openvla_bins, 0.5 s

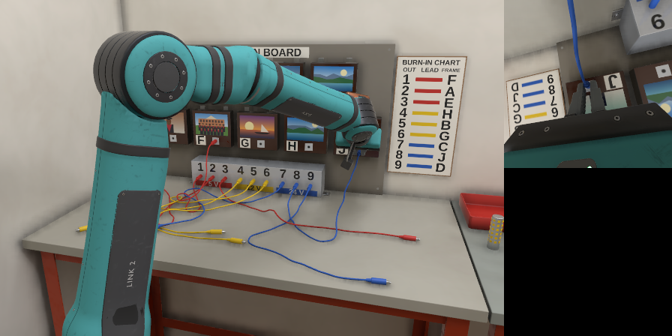R 302 -48 1205, 25 29 92, -95 -8 29, 10. Camera 1277, -1 -95 -30

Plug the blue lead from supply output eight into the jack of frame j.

132 124 138 128 128 128 0
